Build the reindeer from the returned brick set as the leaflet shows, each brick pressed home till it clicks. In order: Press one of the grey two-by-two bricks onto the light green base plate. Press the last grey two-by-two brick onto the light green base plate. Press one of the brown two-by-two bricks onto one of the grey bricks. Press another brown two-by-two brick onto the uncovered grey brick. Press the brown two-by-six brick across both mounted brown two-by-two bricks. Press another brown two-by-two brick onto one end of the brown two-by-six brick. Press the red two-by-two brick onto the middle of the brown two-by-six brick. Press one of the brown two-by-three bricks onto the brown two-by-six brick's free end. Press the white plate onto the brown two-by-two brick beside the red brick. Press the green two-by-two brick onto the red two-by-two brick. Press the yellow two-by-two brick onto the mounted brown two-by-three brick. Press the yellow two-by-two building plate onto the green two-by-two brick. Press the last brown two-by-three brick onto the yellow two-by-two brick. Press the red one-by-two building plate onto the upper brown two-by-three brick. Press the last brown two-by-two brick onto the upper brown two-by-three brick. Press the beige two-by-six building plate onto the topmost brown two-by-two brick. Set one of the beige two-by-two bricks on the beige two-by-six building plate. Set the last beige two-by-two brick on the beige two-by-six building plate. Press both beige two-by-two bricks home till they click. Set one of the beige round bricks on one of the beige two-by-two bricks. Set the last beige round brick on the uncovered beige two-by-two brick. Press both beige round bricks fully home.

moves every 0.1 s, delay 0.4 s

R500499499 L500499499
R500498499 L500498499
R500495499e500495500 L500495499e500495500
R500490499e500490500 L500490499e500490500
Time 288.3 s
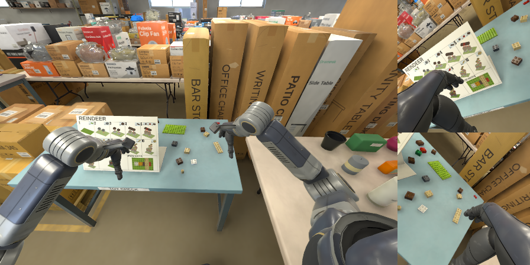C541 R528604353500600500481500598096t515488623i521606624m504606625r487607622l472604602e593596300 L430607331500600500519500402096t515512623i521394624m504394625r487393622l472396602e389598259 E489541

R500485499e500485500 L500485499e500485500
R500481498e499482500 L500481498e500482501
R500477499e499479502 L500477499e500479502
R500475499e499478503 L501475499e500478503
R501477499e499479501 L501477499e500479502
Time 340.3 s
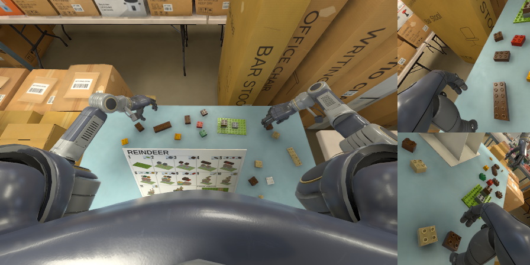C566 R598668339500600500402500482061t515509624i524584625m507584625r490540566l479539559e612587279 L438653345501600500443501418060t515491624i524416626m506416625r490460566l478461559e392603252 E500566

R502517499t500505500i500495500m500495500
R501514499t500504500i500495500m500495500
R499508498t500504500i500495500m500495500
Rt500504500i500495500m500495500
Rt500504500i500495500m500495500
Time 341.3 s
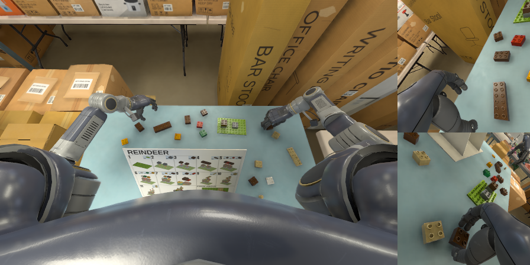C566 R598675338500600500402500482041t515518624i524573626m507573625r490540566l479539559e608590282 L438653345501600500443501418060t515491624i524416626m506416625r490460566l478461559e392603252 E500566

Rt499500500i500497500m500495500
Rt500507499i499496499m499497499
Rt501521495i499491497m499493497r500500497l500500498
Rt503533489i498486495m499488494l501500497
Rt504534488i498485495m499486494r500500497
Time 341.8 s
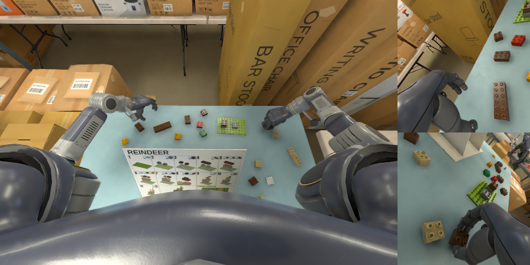C566 R598675338500600500402500482029t515522625i524565626m507566626r490540566l479539559e608590282 L438653345501600500443501418060t515491624i524416626m506416625r490460566l478461559e392603252 E500566

Rt504534488i497483494m499484493r500500497l501501497
R500498499r500500497
R500490499i498482494r500500497l500500498
R499481499r500500497l500500498e510490494
R496472499500502500500e514486490
R490466499500503500500r500501497l500501498
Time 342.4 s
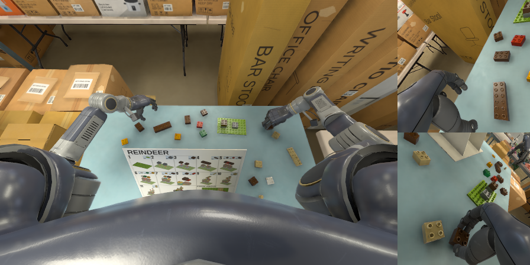C566 R598675338500600500402500482026t515524624i523565626m506565625r490540563l479539556e608590282 L438653345501600500443501418060t515491624i524416626m506416625r490460566l478461559e392603252 E500566

R477469500500504500500
R463476500500506500500
R455484500500507500500r500501499l500501499e504499492
R453490501500507500500e501500497
R452493501500507501500e498503501
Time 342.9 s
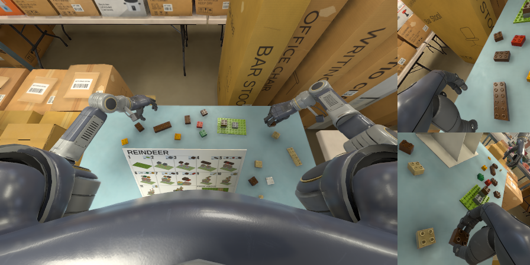C566 R597666338500600500401500484026t515524624i524564626m506565625r490540559l479540553e614585276 L437653345500600500443501418060t515491624i524416626m506416625r490460566l478461559e392603252 E500566

R451496500500506501500r499501499e496506503
R452500500500506501500e494507506
R454504501500506501500e492508508
R463512500501506500500e491510508
R474520499501505500500e491512505
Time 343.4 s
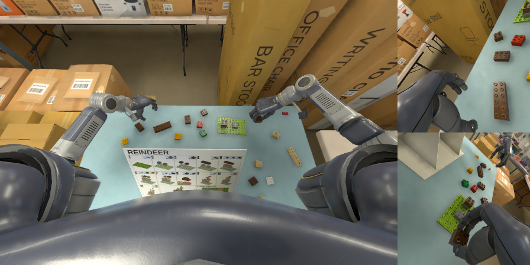C566 R575656339501600500400501495026t515524624i524564626m506565625r490542557l478541551e616584273 L438653345501600500443501418060t515491624i524416626m506416625r490460566l478461559e392603252 E500566

R488520500
R497517499
R500509499
hold
R501499499500501500500
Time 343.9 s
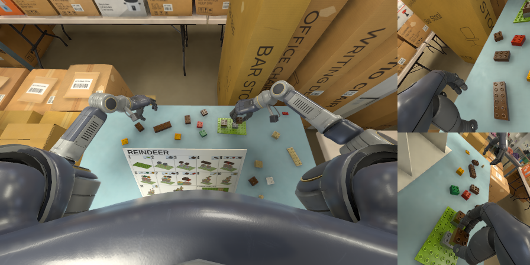C566 R551661340500600500400500507026t515524624i524564626m506565625r490542556l478541551e612589276 L438653345501600500443501418060t515491624i524416626m506416625r490460566l478461559e392603252 E500566

hold
hold
R501502499499500500500
R501503499
R500504499499500501500
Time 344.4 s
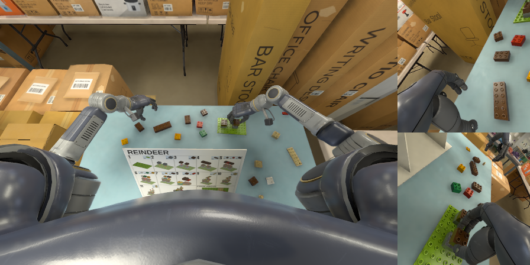C566 R550665340500600500400500508026t515524624i524564626m506565625r490542556l478541551e610592276 L438653345501600500443501418060t515491624i524416626m506416625r490460566l478461559e392603252 E500566

R500504499
R500503499
R500502499
R500502499
R500502499
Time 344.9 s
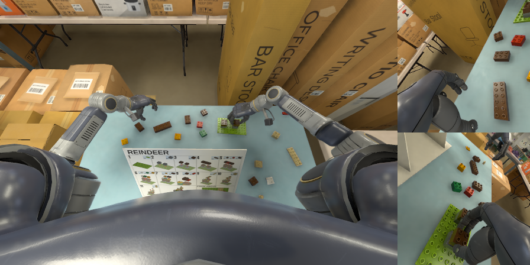C566 R550667340499600499400499509026t515524624i524564626m506565625r490542556l478541551e610592276 L438653345501600500443501418060t515491624i524416626m506416625r490460566l478461559e392603252 E500566

hold
hold
R500503499
R500505499
R500506498
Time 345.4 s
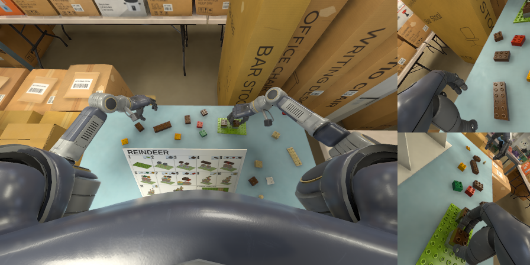C566 R550668340499600499400499509026t515524624i524564626m506565625r490542556l478541551e609593276 L438653345501600500443501418060t515491624i524416626m506416625r490460566l478461559e392603253 E500566

R500506498
R500507498
R500508497
hold
hold
R501506498
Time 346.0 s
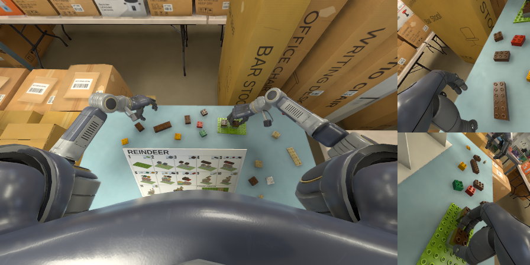C566 R550669340499600499400499509026t515524624i524564626m506564625r490542556l478541551e609594276 L438653345501600501443501418060t515491624i524416626m506416625r490460566l478461559e392603253 E500566

R501504498
hold
hold
R500502499t502518495i499491497m500492497
R500500499t500499500i500499500m500499500
R500500499t500499500i500502500m500501500
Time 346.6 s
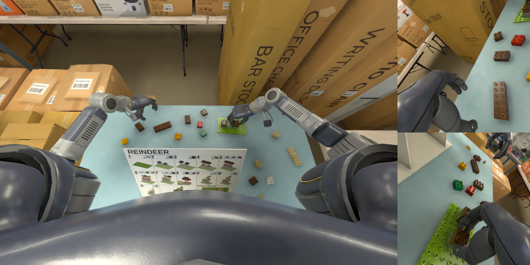C566 R550669340499600499400499509026t515524624i524564625m506564625r490542556l478541551e609594276 L438653345501600500443501418060t515491624i524416626m506416625r490460566l478461559e392603253 E500566

R500499499t500498500i500503500m500503500 L499499499
R500491499t500498500i500504500m500504500e504493502 L492496497
R499480500t500494500i500509500m500508500r500499502l500499502e507488502 L483492495
R494471503501504500500t500488500i500516500m500515500r501497503l500499504e507487502 L472489493
R486466508501508500500i500515500m500515500r500499506l500499503e505486506 L462489492
R474471515500510500500r500499504l501499505e498488517 L455491491500499501500
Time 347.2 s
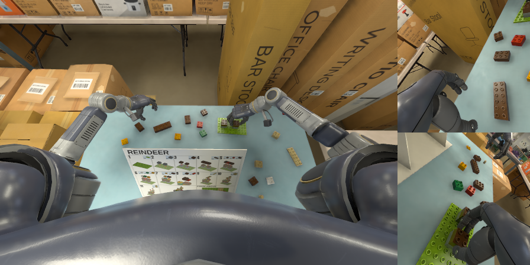C566 R550669340499600499400499509030t515521625i524566626m506566625r490542556l478541551e609594276 L437653345501600500443501418060t515491624i524416626m506416625r490460566l478461559e392602252 E500566

R464479522500512500500i499504500r500500503e490491527 L452493490
R458487526500513500500r500500502l501499504e484493531 L454496491499500500500
R457492525500512500500r500500502l500500502e479494533 L460499491
R456495523500512500500t500501500r500500502e477494532 L471500493
R454496520501513500500r500500502l500500501e474494531 L480500495
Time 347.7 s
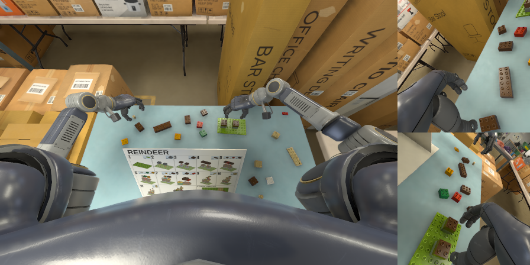C566 R543655344499600499402499519059t515509625i524583626m506583625r490540561l478540555e611587280 L420648342500600501443500418060t515491624i524416626m506416625r490460566l478461559e388598246 E500566

R452497515501513500500r500500502e472493529 L491500497
R452497510501513500500e469493528 L498499498
R451499505501513500500e468494525
R450500500501512500500e465497522
R450500494500512500500e463502518
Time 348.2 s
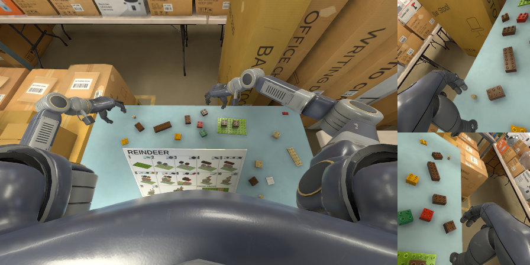C566 R522650356499600499408500539061t515509625i523585626m506584625r490540564l478539559e600583298 L402647338500600500443500418060t515491624i524416626m506416625r490460566l478461559e386595240 E500566

R451500489500513500500e462506514
R453502483501513500500e461509510
R454502479501513501500e461511506
R456503475500513501500e460513502
R459505473500513500500e458513500
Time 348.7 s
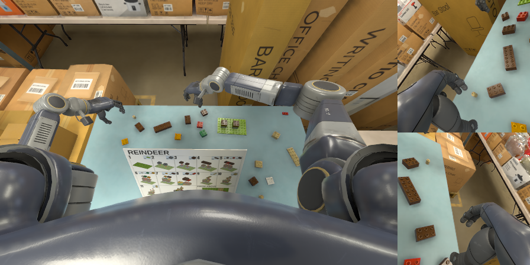C566 R494650360500600500420500560061t515509625i523585626m506584625r490540566l478539560e581581311 L400647337500600500443500418060t515491624i524416626m506416625r490460566l478461559e386595240 E500566

R460510472501513500500e456512497
R462515473501513500500e455512494
R469523477500512500500e459513490
R478529483500510500500e465514487
R488527490500508500500e476511488
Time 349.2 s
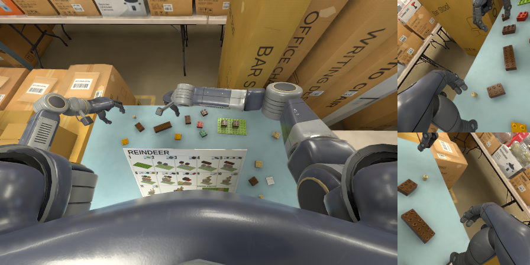C566 R465652348500600500438500579061t515509625i523585626m506584625r490540566l478539560e559587314 L400647337500600500443500418060t515491624i524416626m506416625r490460566l478461559e386595240 E500566

R496522495500506501500e485508491
R500512498e493505495
R501503499501501500500
hold
hold
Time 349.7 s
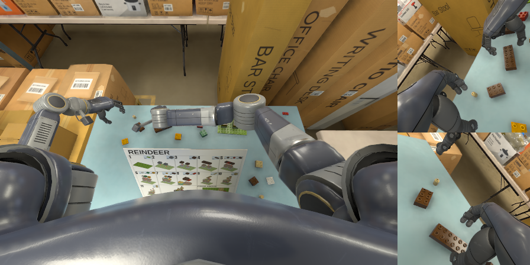C566 R450665338501600500456500590060t515509625i523585626m506584625r490540566l478539560e539593309 L401647337500600500443500418060t515491624i524416626m506416625r490460566l478461559e387595241 E500566

hold
hold
hold
R502499499
hold
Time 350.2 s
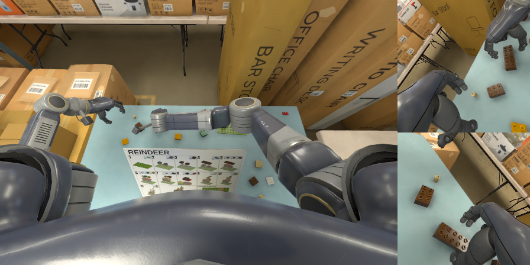C566 R450668337500600500459500591060t515509625i523585626m506584625r490540566l478539560e537595307 L401647337500600500443500418060t515491624i524416626m506416625r490460566l478461559e386595241 E500566

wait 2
R501507500t500504500i500496500m500495500
R502514501499501501500
R502516501t500505500m500495500
R501513500t500504500i500496500m501495500
R501507499t500504500i500495500m501495500
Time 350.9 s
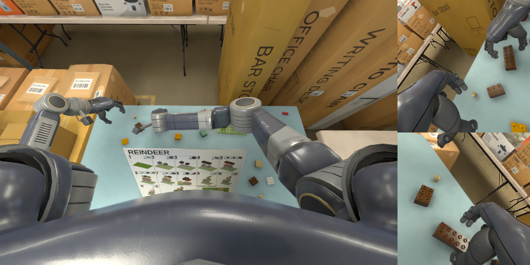C566 R450668337500600500459500591060t515509625i523585626m506584625r490540566l478539560e537595307 L401647337500600500443500418060t515491624i524416626m506416625r490460566l478461559e386595240 E500566

R501502499t500504500i500495500m500495500
Rt500504500i500494500m500495500
Rt500504500i500494500m500495500
Rt500504500i500494500m500495500
Rt500505500i500494500m500495500
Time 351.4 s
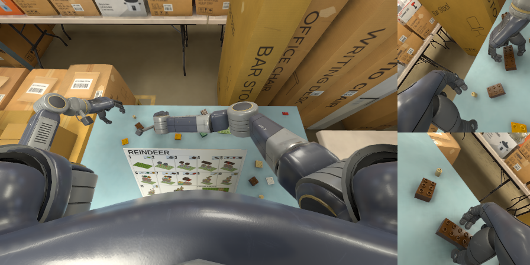C566 R450675338500600499460500591047t515515625i523578626m507576625r490540566l478539560e536597305 L401647337500600500443500418060t515491624i524416626m506416625r490460566l478461559e386595240 E500566

Rt500505500i500493500m500495500
Rt500505500i500493500m500495500
Rt500500499i500496500m500495500
Rt501512497i500494498m500496498r500500499l501500499
Rt502526493i499489496m499491496r500500497l501500497
